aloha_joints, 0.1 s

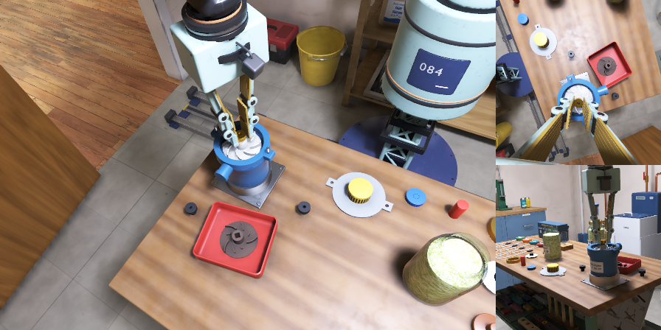R joints 26 34 116 0 30 90, 631 -297 979, 0 0 -100, 90 -45 0, 22. Torso joints 157. Camera 955 -18 1481, -43 -36 -83, -51 85 -11
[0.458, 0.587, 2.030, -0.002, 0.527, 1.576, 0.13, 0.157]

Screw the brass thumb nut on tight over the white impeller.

[0.459, 0.589, 2.030, 0.000, 0.527, 1.935, 0.00, 0.157]
